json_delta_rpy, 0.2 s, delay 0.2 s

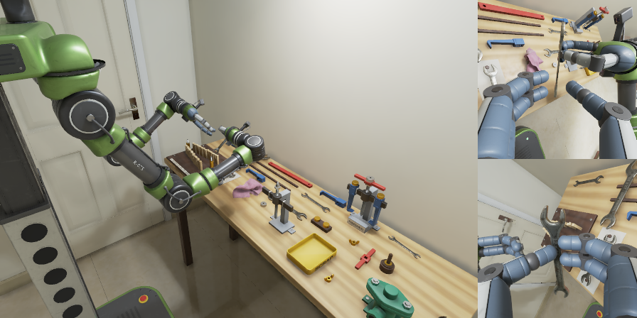R 644 -2 1111, 31 84 -44, 49 -54 -68, 2, tips 0 -9 130, 12 10 131, -12 10 131. L 590 55 1141, 41 -71 -58, -40 -71 58, 22, tips 0 20 145, 12 -19 147, -12 -19 147. Base. Camera -20 -980 1679, 51 70 -50, 80 -60 -2

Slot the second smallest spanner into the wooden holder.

{"right": {"position": {"x": 0.2, "y": -0.4, "z": 0.1}, "grip": 0.00, "thumb": {"thumb_x": 0.0, "thumb_y": 0.9, "thumb_z": -0.8}}, "left": {"position": {"x": 7.7, "y": -14.3, "z": -11.8}}}
